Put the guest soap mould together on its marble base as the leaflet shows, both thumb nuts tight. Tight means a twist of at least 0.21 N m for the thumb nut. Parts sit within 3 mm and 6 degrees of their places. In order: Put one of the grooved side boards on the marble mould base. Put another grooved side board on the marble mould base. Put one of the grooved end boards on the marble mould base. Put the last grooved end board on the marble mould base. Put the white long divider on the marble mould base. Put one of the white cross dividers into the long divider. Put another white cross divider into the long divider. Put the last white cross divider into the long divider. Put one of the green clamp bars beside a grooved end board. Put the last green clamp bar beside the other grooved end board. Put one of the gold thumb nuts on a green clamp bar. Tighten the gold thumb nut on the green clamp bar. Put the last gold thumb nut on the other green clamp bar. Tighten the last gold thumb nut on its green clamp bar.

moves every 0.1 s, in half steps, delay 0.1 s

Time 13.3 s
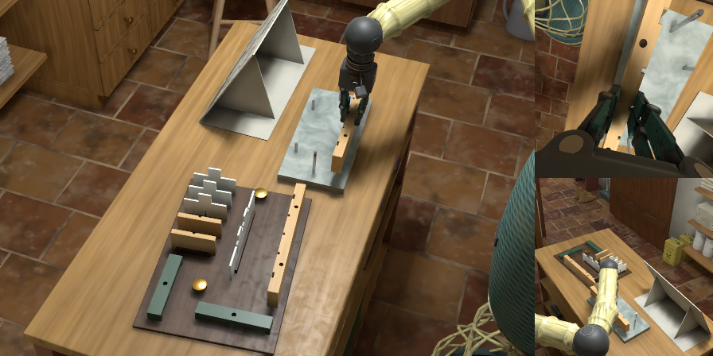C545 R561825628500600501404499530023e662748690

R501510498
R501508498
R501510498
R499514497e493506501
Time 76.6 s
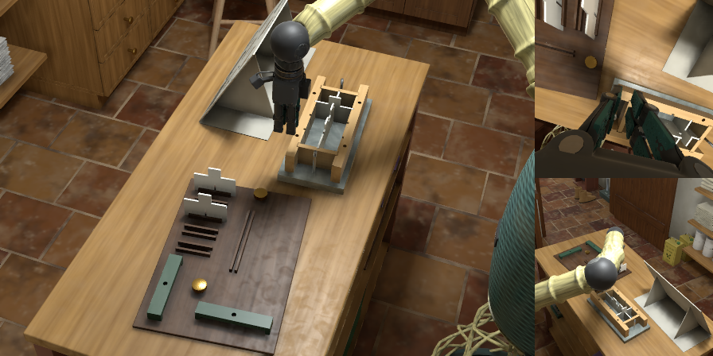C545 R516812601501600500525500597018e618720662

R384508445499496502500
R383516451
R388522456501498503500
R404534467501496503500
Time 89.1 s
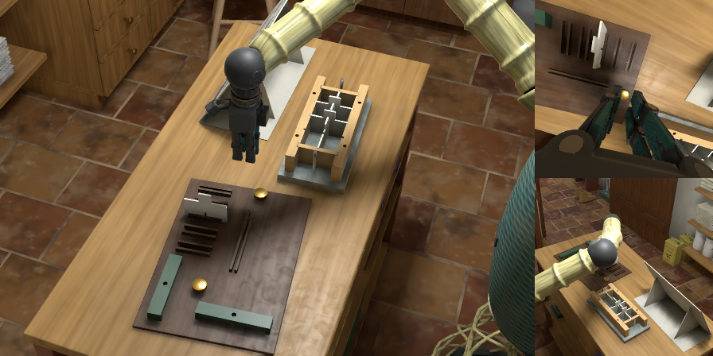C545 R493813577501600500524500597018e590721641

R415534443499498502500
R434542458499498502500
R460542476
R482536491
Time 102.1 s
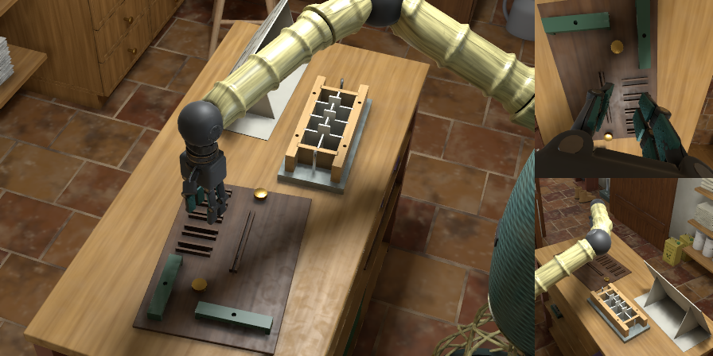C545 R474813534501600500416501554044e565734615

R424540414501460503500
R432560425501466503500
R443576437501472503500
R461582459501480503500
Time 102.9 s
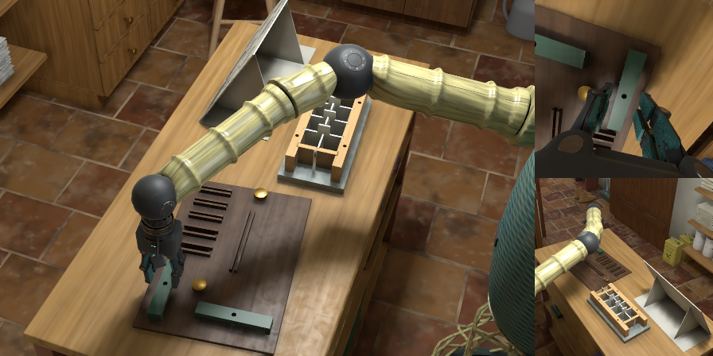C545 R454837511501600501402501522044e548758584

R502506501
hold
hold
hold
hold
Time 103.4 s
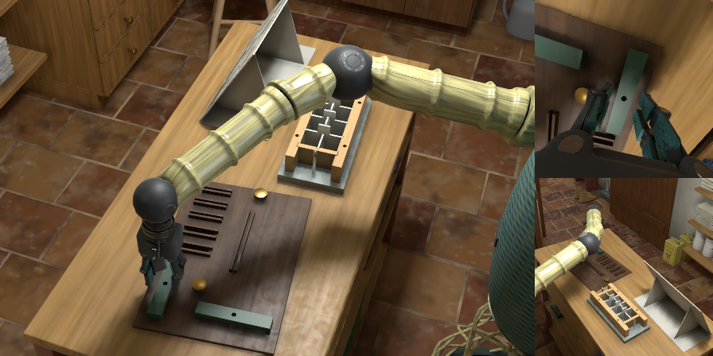C545 R454838511500600500402500522044e548760584

hold
R501500503
hold
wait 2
R500512496
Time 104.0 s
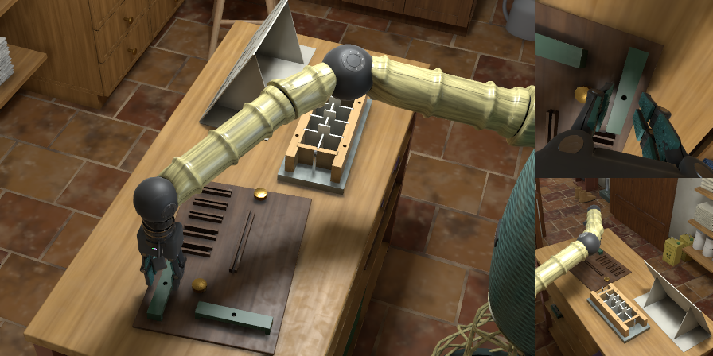C545 R454838512500600500402500522044e548760585

R500522496500498500500
R499526497
R500518500
R502510501
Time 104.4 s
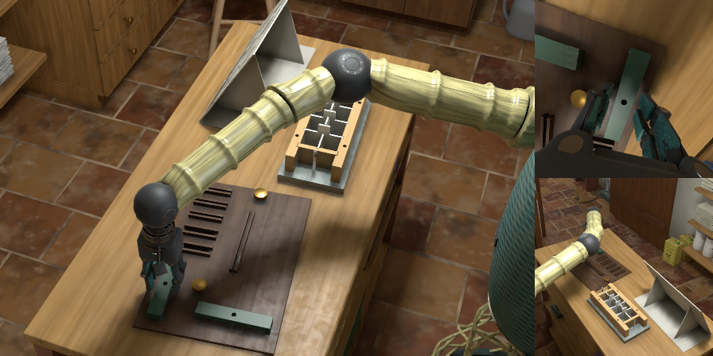C545 R454842511500600500402500521044e548762584

hold
R500500500
hold
R500498500500500500474
hold
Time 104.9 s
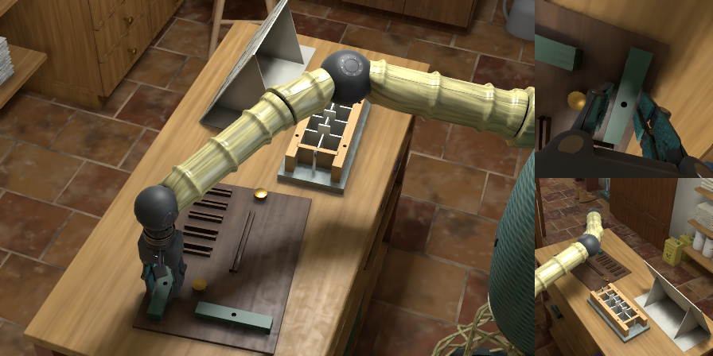C545 R454844511500600500402500521044e548762584

hold
hold
hold
hold
R501474498
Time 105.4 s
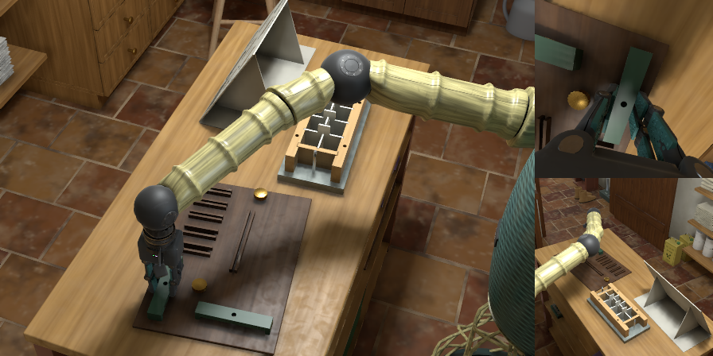C545 R454843511500600500402500521030e548762584

R502444501
R509408509500496500500
R522390519500490500500
R542392541500478500500
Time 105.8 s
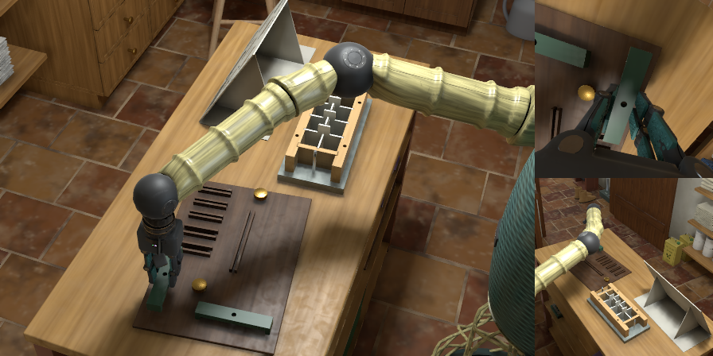C545 R455833512500600500402500520030e549757586

R562412563500468500500
R577438580498462499500
R587458588499458497500
R591476592502454496500e562470617
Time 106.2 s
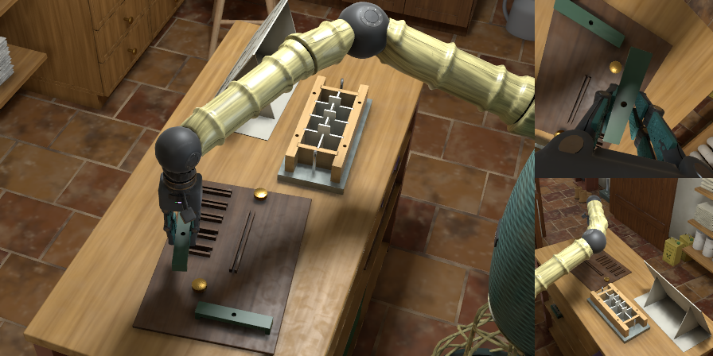C545 R469813527498600500400498495030e560742611

R593488593502452496500
R593496593501452498500
R594500596501454498500
R595500594502454496500
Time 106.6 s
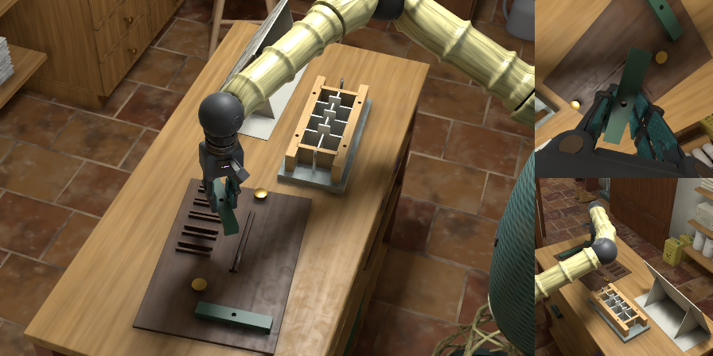C545 R488811547498600500408498460030e575739636

R593498593500452496500
R593500593499452497500
R594502596501452498500
R595502594501454498500
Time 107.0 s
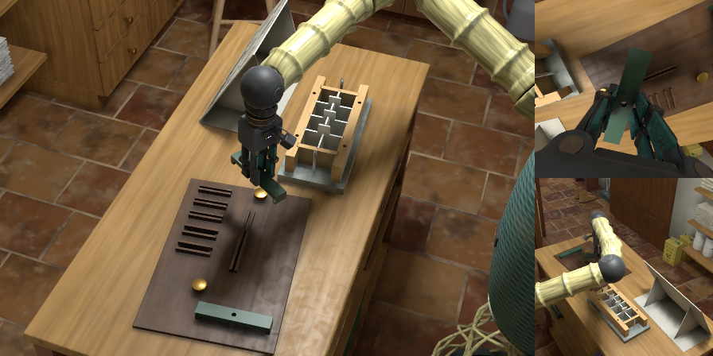C545 R508811568499600500428499431030e594741658

R594504591502454496500
R591510592502454496500
R589518588501456498500e602538573
R574530574501462498500e586542560
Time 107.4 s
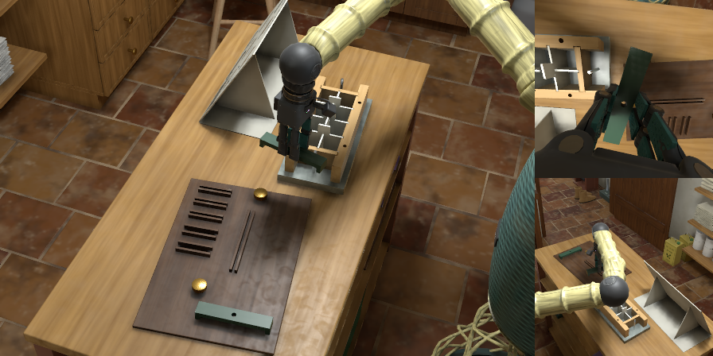C545 R527812588499600500455499411030e616747675

R553538553501472498500
R529542527501484498500
R511534508
R502518501
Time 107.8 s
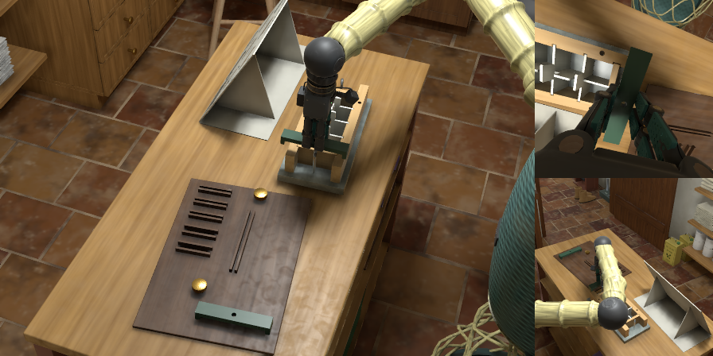C545 R536819598499600500471499404030e624752681

R501506498
hold
hold
hold
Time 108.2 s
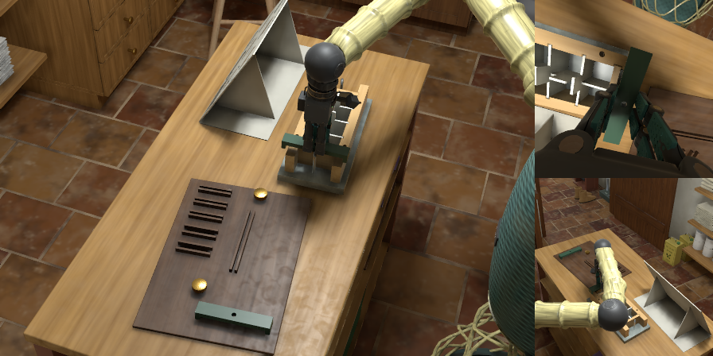C545 R537822598499600500471500404030e624753681

hold
R499498497
hold
R499498497
hold
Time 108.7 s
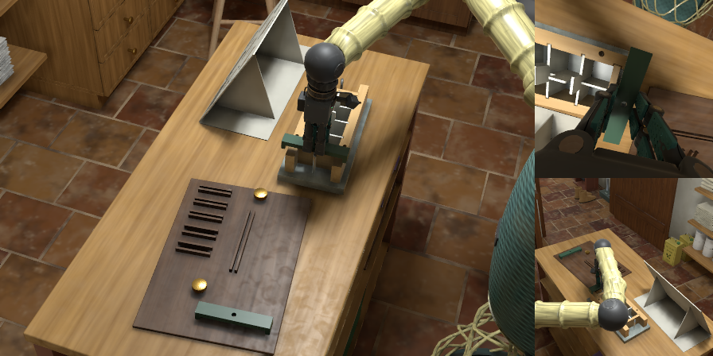C545 R537822598499600500471500404030e624753681

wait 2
R501502498
R502508496502500501500
R502510496
R501510498
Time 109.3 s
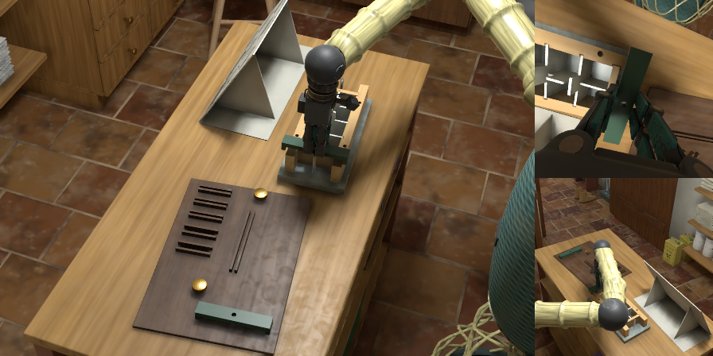C545 R537823597499600501471500404030e623754681

R500510500
R500510500
R501510498
R501508498
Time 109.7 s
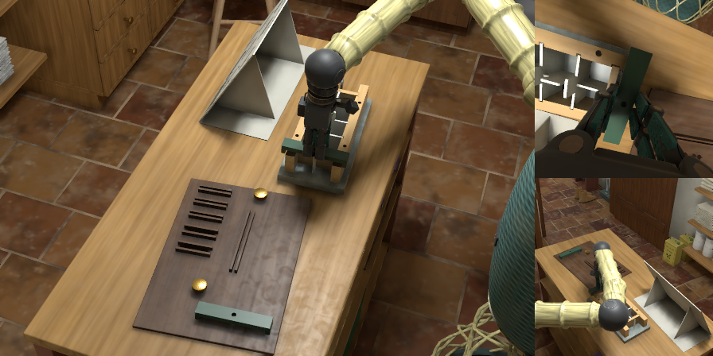C545 R537826597499600500471500404030e623754681

R501508498
R500510500
R498510499
R498510499
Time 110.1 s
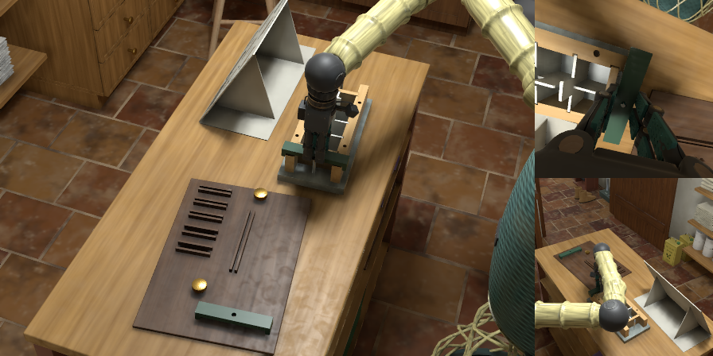C545 R537828597499600500471500404030e623755681

R501510498
R501512498501500503500
R500498500500500500500
R500498500500500500500
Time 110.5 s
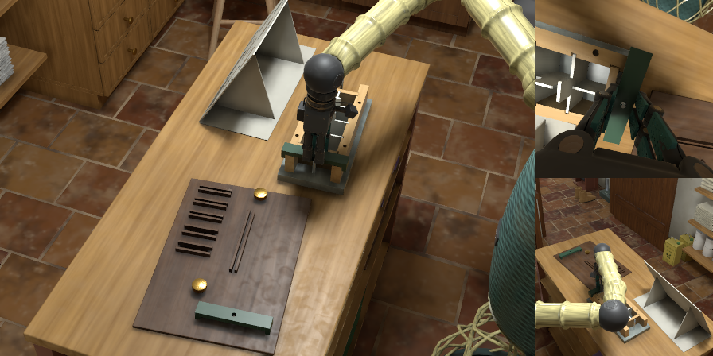C545 R537829597500600500471500404030e623756681

hold
hold
hold
hold
R501498498500500500510
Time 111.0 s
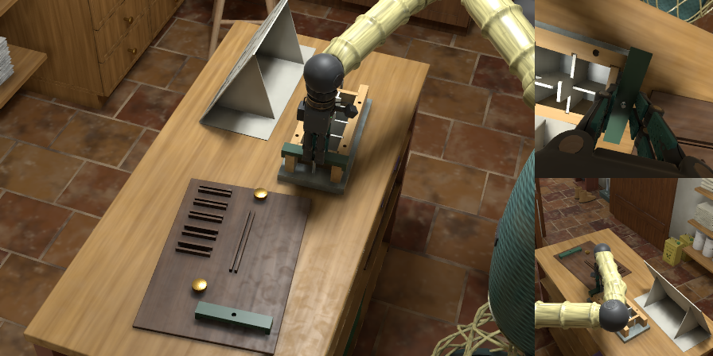C545 R537829597500600500471500404030e623756681

R501500498501500503508
hold
hold
hold
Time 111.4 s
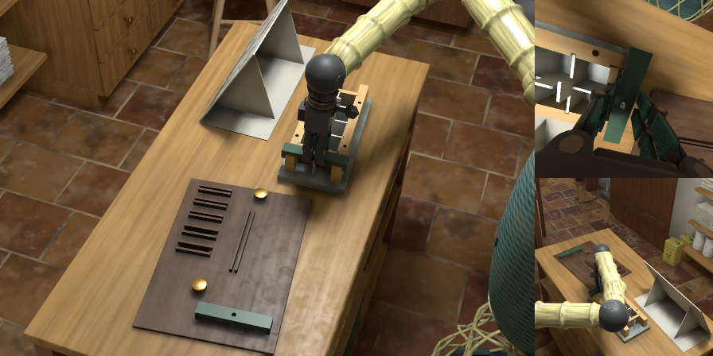C545 R537829597499600500471500404038e623756681

hold
R501476498
R497452494
R485440465
R471444432500498500506
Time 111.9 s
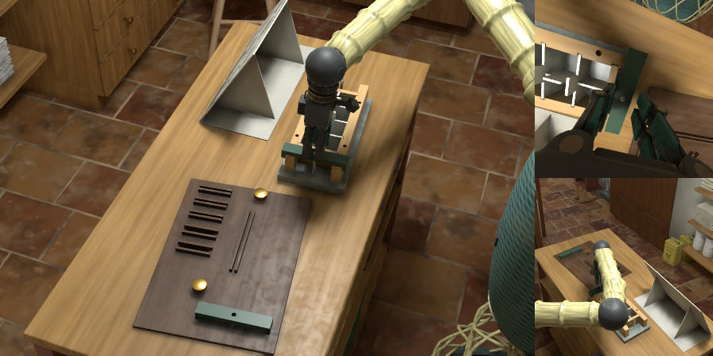C545 R536821594498600500471500404038e621751680

R455458406
R449476391501498498500e401474435
R450490387
R449496388
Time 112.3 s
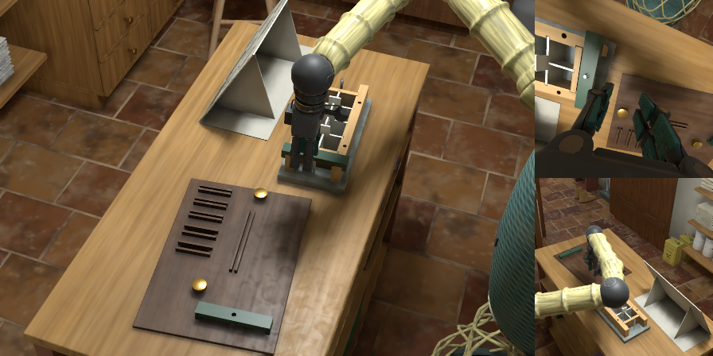C545 R527814575499600501472501404044e607746670

R450496387497498501500
R450498387
R447500387
R447500387499498502500e418500411
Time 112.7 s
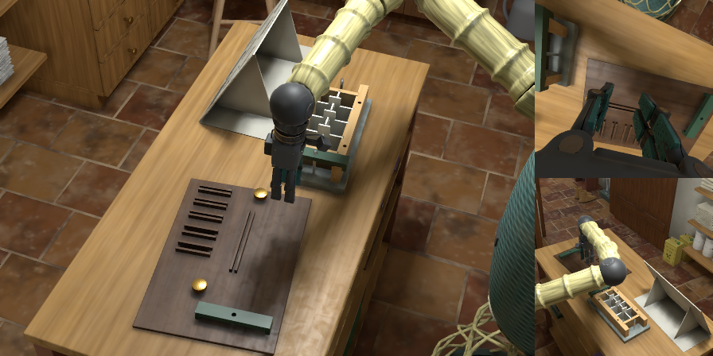C545 R517814551500600500473500404044e587742652

R450500387
R449502388
R449504388499498502500
R449508388
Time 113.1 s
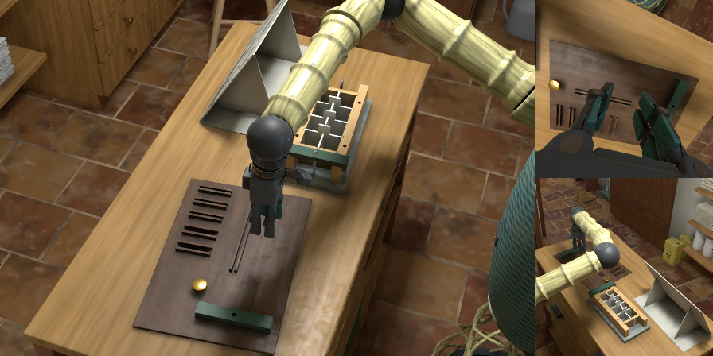C545 R506814526500600500474500403044e571741631

R449518391
R450532394
R456550404500498500500
R460566417
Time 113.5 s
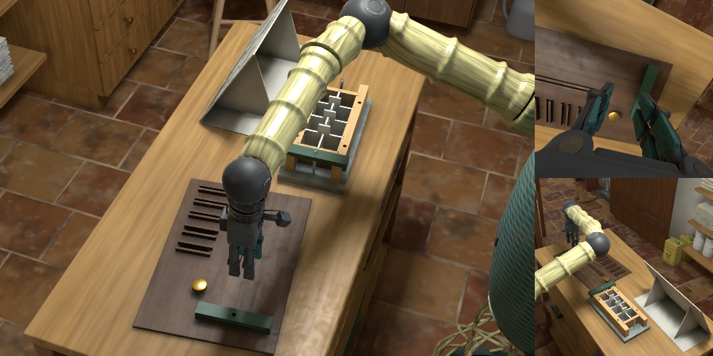C545 R496819503500600501475501403044e558744608

R473574445
R483572468
R492556489
R496538498
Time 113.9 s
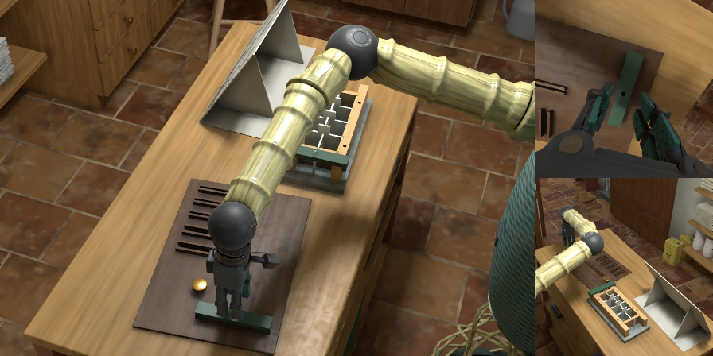C545 R491835491501600501476501403044e551755593

R500518500
hold
R499500502
hold
hold
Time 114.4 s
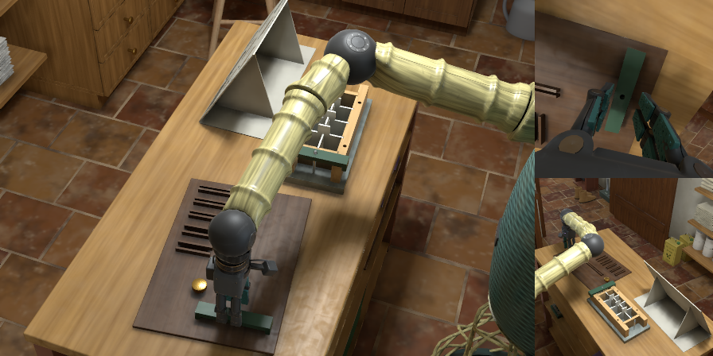C545 R491838491500600500476500403044e551756594

hold
hold
R501498503
hold
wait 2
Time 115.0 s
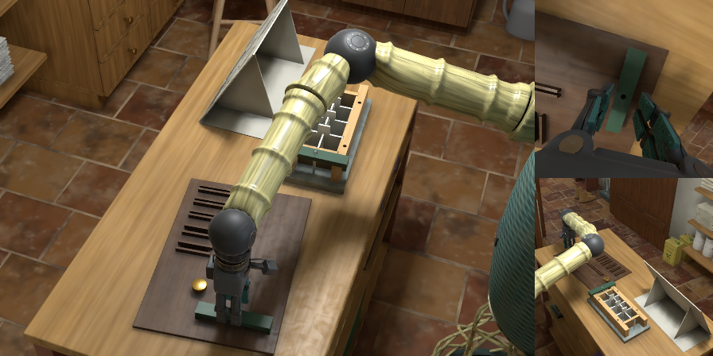C545 R491838492500600500476500403044e551756594

R503514499
R504526500
R504530500
R502522501
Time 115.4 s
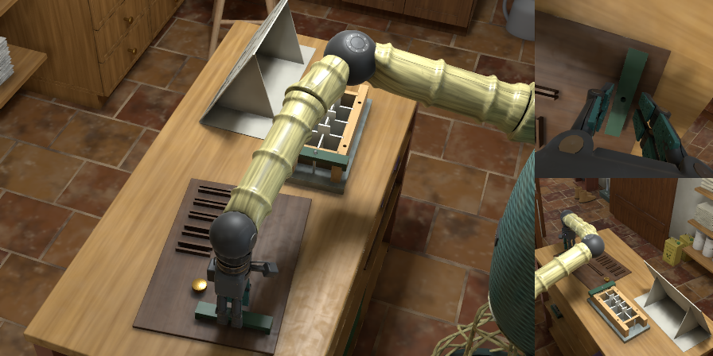C545 R491840492500600500476500403044e550757594

R502512501
R500504500
hold
hold
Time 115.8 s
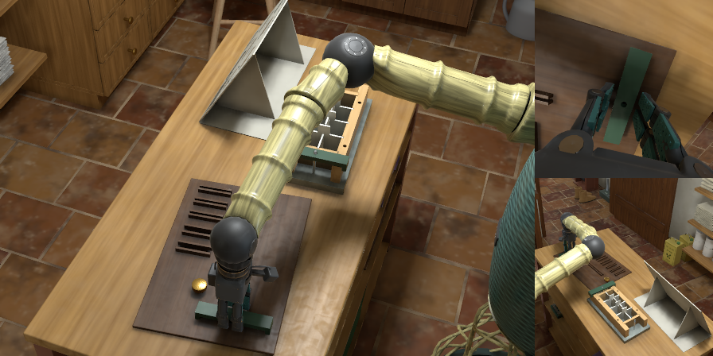C545 R492844492500600500476500403044e550759594

R500500500500500500474
hold
hold
hold
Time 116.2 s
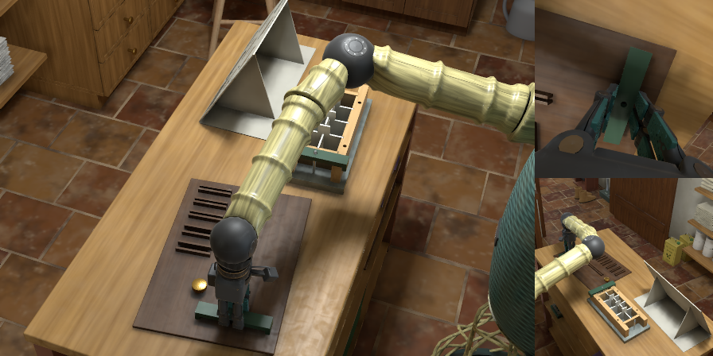C545 R491844492500600500476500403030e550759594

hold
hold
R501474498
R502444501
R504408509
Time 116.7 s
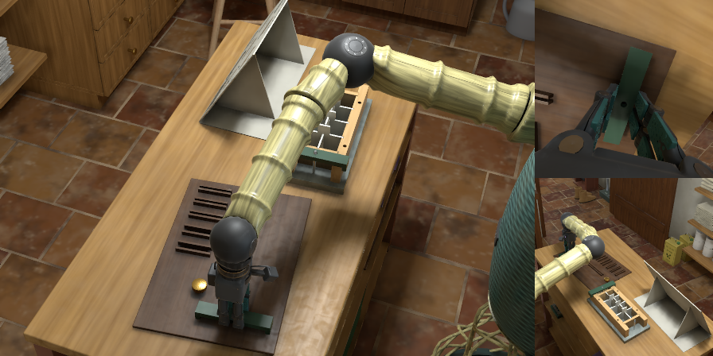C545 R491842492500600500476500403030e550758594

R510388524
R519388549
R531404573
R540430599
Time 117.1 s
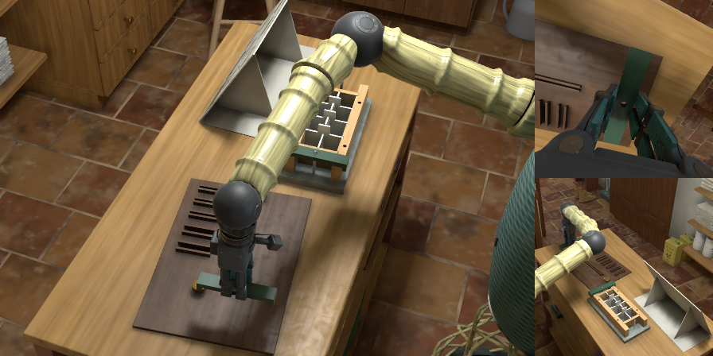C545 R494818499499600500476500403030e557744605

R544454612
R548472619
R549484620500502500500
R548494621
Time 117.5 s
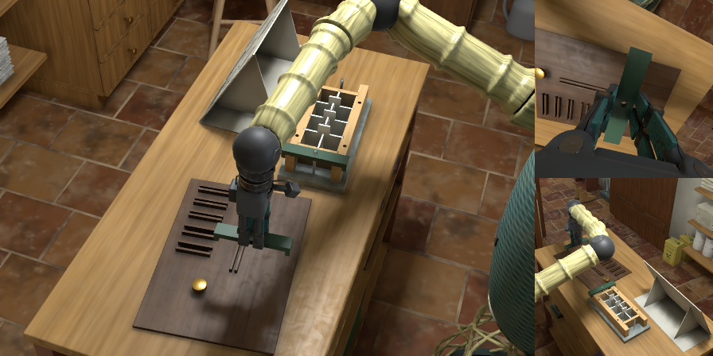C545 R502810520499600500476500403030e566740623

R549498624
R549500624
R550500622501502498500
R550500622
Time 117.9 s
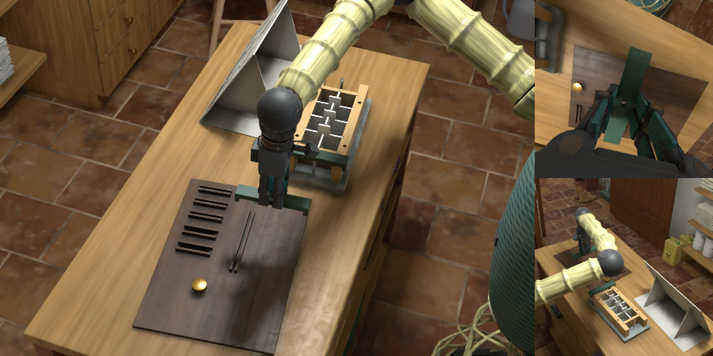C545 R512809547498600500475499403030e582740646

R548500621
R548500621e591524580
R548500621
R549502624501502498500
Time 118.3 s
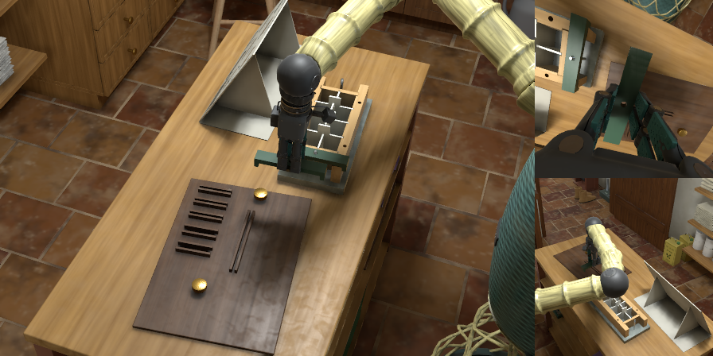C545 R523809576499600499474499403030e607745669

R550500622
R549500620
R548500621503502499500
R549500624e602532546
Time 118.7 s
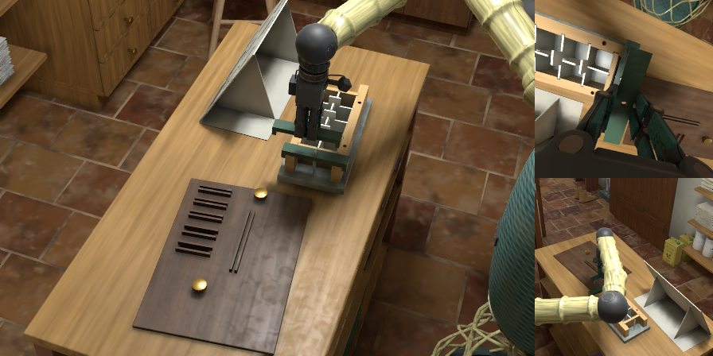C545 R532809599499600499473499404030e624749680

R550500622e603538541
R548502621
R548502621
R550502622503502499500
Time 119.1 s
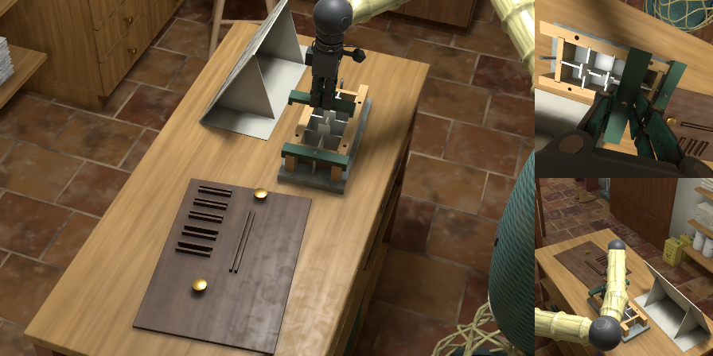C545 R543809629499600499473499404030e651758691

R551504621
R548512621
R546522613
R535536587501502498500
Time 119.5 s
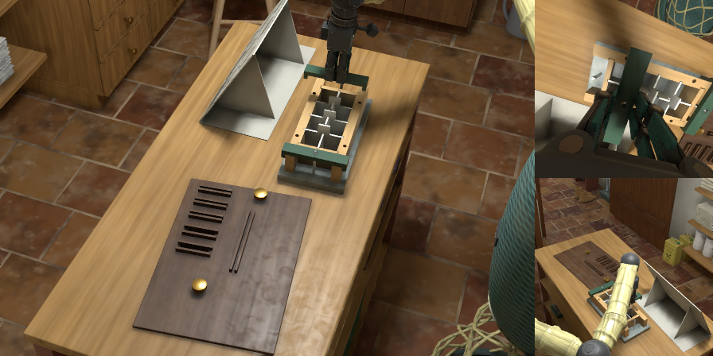C545 R552810652498600500472499404030e666763694

R523548558
R510548528
R503536506
R501518498
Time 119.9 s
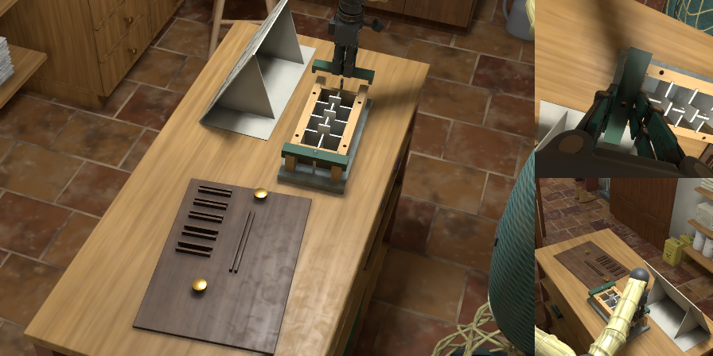C545 R557820666499600500471499404030e675769695

R501504498
hold
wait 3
R499496497
R500496496
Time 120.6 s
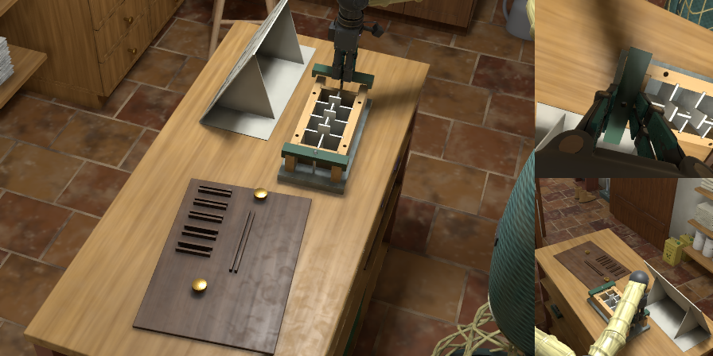C545 R557822666499600500471500404030e675769695

hold
R499498497
hold
hold
R499500497
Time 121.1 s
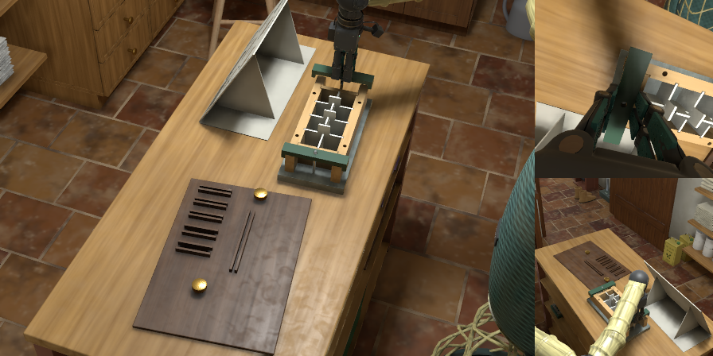C545 R557822666499600500471500404030e675769695

R499504497
R497506496
R499508497e499512502
R499510497e497508501
